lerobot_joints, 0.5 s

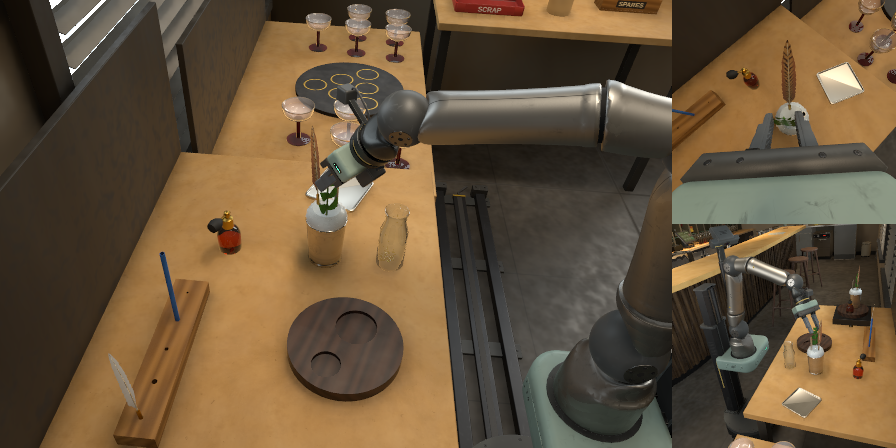R joints -1 2 -17 102 -20 43 36, 540 -188 1070, 46 -38 -80, -64 -77 0, 30. Torso joints 376. Base. Camera 504 571 1653, 2 -74 -67, -100 -7 4
{"j1.pos": -1.4, "j2.pos": 2.5, "j3.pos": -16.6, "j4.pos": 102.3, "j5.pos": -20.3, "j6.pos": 43.2, "j7.pos": 35.8, "grip.pos": 27, "t1.pos": 376.0, "forward.pos": 0.0, "left.pos": 0.0, "turn_left.pos": 0.0}

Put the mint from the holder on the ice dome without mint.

{"j1.pos": -1.4, "j2.pos": 2.5, "j3.pos": -16.6, "j4.pos": 102.5, "j5.pos": -20.4, "j6.pos": 43.0, "j7.pos": 35.9, "grip.pos": 42, "t1.pos": 376.0, "forward.pos": 0.0, "left.pos": -0.2, "turn_left.pos": 0.0}
